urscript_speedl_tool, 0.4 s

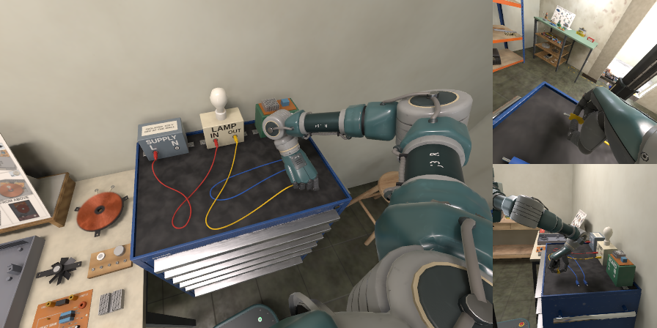R 195 567 364, 27 96 2, 37 -8 -92, 2, tips 17 34 106, 18 57 108, 6 45 65, -10 42 58, -22 41 52. Base. Head -25 52. Camera 1568, 0 79 62, 100 0 0

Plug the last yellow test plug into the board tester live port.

speedl(in_tool([0.020, -0.174, -0.065, 0.58, 0.00, -1.22]), a=5)
rq_move(255)
set_thumb([0.001, 0.007, -0.003])
set_index([0.001, -0.005, -0.002])
set_middle([0.000, 0.000, -0.002])
set_ring([0.001, 0.003, -0.003])
set_little([0.000, 0.001, -0.003])
set_base([0.000, 0.000, 0.000])
set_head([0.00, 0.00])
